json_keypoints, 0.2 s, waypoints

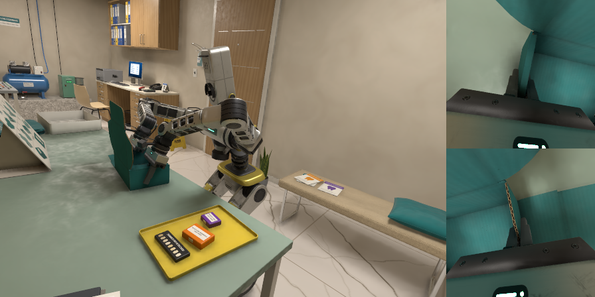R 475 -105 22, 46 0 -89, -1 -100 -1, 3. L 466 123 36, 41 0 -91, 0 -100 -1, 11. Base. Camera 748 975 476, -57 -76 -31, -82 57 10
{"right": {"points": [419.7, -105.3, 128.8, 475.2, -93.5, 22.4, 475.0, -116.1, 22.2]}, "left": {"points": [416.9, 122.4, 144.8, 466.4, 107.4, 35.4, 466.5, 138.1, 35.6]}, "base": [0.0, 0.0, 0.000]}

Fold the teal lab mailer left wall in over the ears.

{"right": {"points": [420.1, -103.8, 124.3, 476.0, -94.1, 18.1, 475.8, -115.0, 18.1]}, "left": {"points": [417.0, 120.8, 148.5, 466.0, 105.6, 39.1, 466.4, 133.9, 39.0]}, "base": [-0.1, 0.0, 0.000]}
